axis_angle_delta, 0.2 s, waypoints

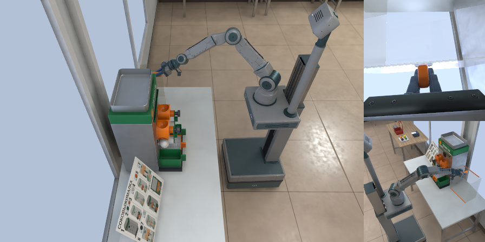R 823 -131 381, 86 5 -50, -6 100 0, 16. Base. Camera 676 1311 1547, -2 -65 -76, -100 4 -1

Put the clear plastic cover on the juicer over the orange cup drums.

position: -1.6 -0.7 1.0; rotation: -0.35 -0.24 -0.90 0.8; gripper: 0.0
base: 0.0 0.0 0.0
